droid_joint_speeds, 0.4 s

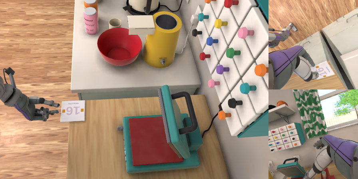R joints 110 36 -61 141 -144 87 -56, 436 34 377, 41 74 -53, 90 -27 33, 96, tips 15 -12 123, 21 106 124, 4 106 125, -13 107 122. L joints -26 17 62 128 -103 75 -23, 243 462 29, 97 0 -25, 24 22 95, 11, tips 15 -29 124, 15 -65 125, 6 -44 74, -10 -40 66. Torso joints 462. Camera 432 19 838, 12 53 -84, 99 -10 8

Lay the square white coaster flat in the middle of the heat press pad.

[0.01, 0.00, 0.01, 0.00, 0.01, 0.00, 0.00, 0.00, 0.000, 0.000, 0.000, 0.000, 0.000, 0.000, 0.000, 0.000, 0.000, 0.000, 0.000, 0.000, 0.13, -0.01, -0.15, -0.10, -0.15, -0.05, -0.06, 0.89, 0.000, 0.000, 0.000, 0.000, 0.000, 0.000, 0.000, 0.000, 0.000, 0.000, 0.000, 0.000, -0.001]
